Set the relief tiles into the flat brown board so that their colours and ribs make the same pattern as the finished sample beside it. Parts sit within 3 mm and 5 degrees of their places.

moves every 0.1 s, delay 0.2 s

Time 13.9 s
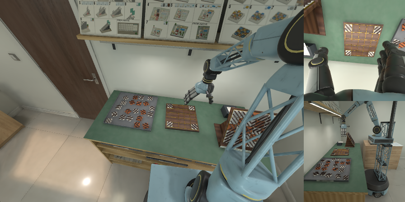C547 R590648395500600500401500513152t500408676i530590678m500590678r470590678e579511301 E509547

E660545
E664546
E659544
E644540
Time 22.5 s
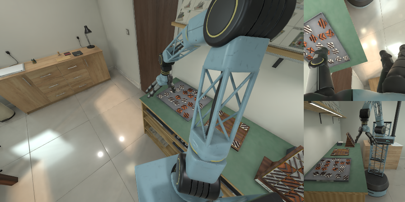C547 R521648417500600500403500474152t500407676i530625657m500590678r470625657e547511326 E486547

B500500519
B500500519
B500500519
B500500519
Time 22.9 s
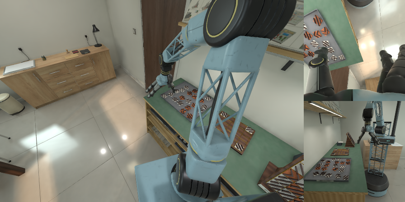C547 R521648417500600500403500474152t500407676i530625657m500590678r470625657e547511326 E486547

B500500519
B500500518
B500500518
B500500517
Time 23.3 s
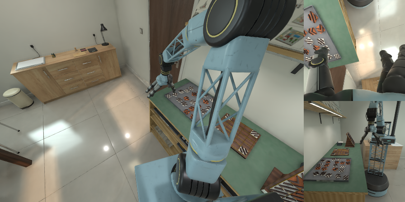C547 R521648417500600500403500474152t500407676i530625657m500590678r470625657e547511326 E486547

B500500516
B500500515
B500500514
B500500513
